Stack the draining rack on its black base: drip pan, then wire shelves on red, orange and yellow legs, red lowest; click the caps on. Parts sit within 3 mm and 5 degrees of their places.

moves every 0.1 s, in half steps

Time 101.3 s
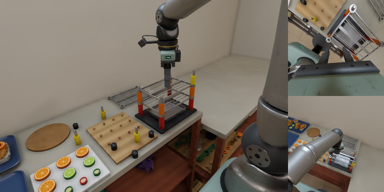C528 R518569397501600500507500600044e566479327

R422540437501492502500
R424544438498494501500
R428546441498494501500
R431552442500494500500
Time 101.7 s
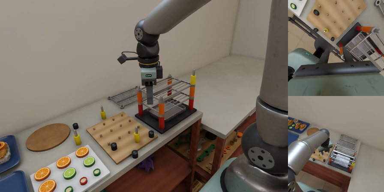C528 R501578383500600500502500600044e561479329

R434560445500494500500
R444564456
R461562470499498503500
R478550482
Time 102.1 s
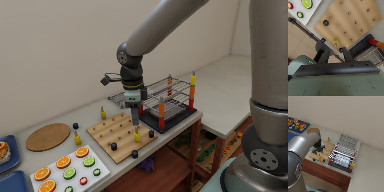C528 R489592373500600500499500600044e552481336

R490530494
R497512499500500500500
hold
hold
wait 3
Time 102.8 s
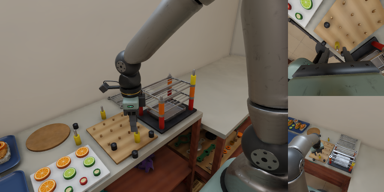C528 R487596372500600500499500600044e550482337

R507510506
R511524508
R506544508
R502558504
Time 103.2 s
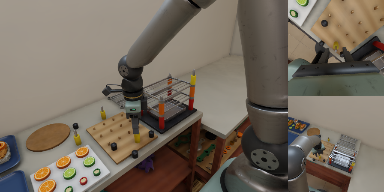C528 R489601374500600500499500600044e548483340

R500554500
R499538498
R500520500
R500510500
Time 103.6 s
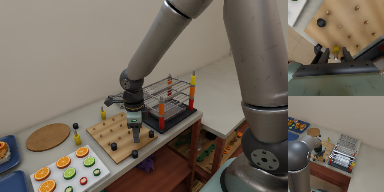C528 R489610374500600500499500600044e543485345

hold
hold
R500500500500500500460
R500500500500500500460
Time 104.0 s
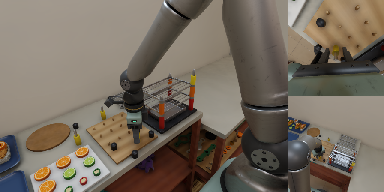C528 R489611374500600500499500600039e543485345

R500500500500500500461
hold
R500498500
R500488500
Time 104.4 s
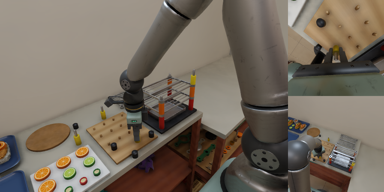C528 R489611374500600500499500600020e543485345

R500472500
R506448504
R513428509
R526412517
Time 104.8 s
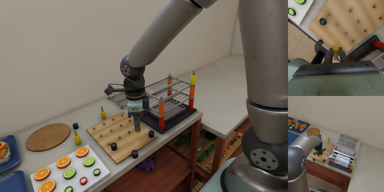C528 R491597375500600500499500600020e549482339

R537406527
R548408535
R553414537
R556416540
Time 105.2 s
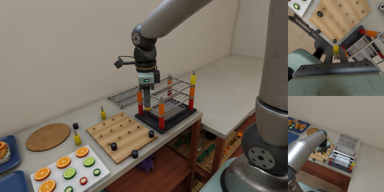C528 R501577383499600500499500600020e561479329

R557420542
R554430539
R547444533
R530470521
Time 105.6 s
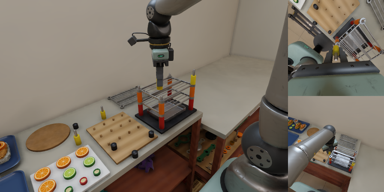C528 R513563390499600500499500600020e567479323

R514494511
R504502505
hold
hold
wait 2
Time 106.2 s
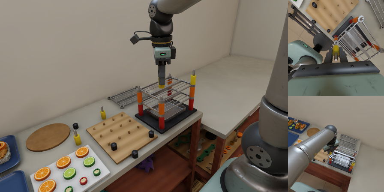C528 R514563391500600500499500600020e567479323

R498516501
R499532503
R501540502
R500540500
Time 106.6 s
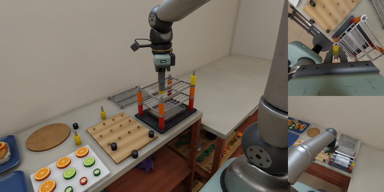C528 R514570391500600500499500600020e566479325

R500534500
R500528500
R500524500
R500524500
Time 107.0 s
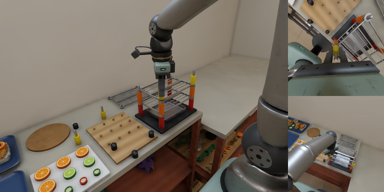C528 R513575391500600500499500600020e565479327

R500520500
hold
R500506500
R500502500
R500500500
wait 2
R500500500500500500524
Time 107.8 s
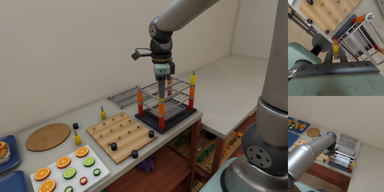C528 R513576391500600500499500600020e564479327

hold
hold
hold
R500492500
